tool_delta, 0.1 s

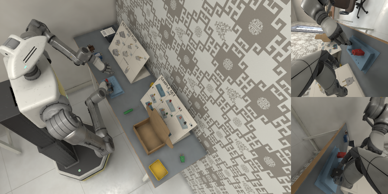R -157 1333 766, 57 77 29, -43 -2 90, 13, tips 15 29 134, 17 69 135, 7 48 68, -11 46 61. L -170 1264 913, 63 66 41, -55 2 83, 46, tips 12 -8 134, 16 -93 136, 6 -47 80, -11 -43 71. Base. Camera 1386, 7 88 47, 100 -8 0

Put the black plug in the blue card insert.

R504500505500500500487t501516495i502484495m500500501r500499500 L500500500500500500501t500500500i500500500m500500499r500500499 B500500500
